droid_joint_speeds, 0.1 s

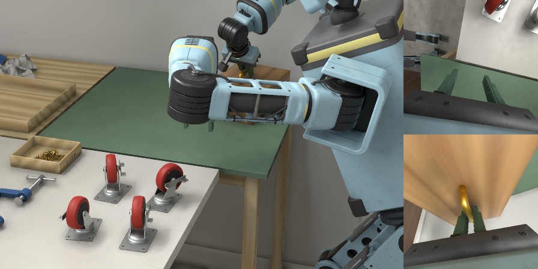R joints 140 41 -125 112 89 -100 161, 453 -333 965, -6 -58 -81, 99 -12 1, 12. L joints 125 39 -94 116 98 -88 -7, 432 146 988, 0 0 -100, 99 11 0, 58. Torso joints 421. Base. Camera -161 1634 1748, 33 -84 -44, -93 -37 1

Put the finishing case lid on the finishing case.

[0.05, 0.03, 0.02, 0.06, 0.03, -0.04, 0.01, 1.00, 0.01, 0.01, 0.00, 0.01, 0.00, 0.00, 0.01, 0.48, -0.001, 0.000, 0.000, 0.00]
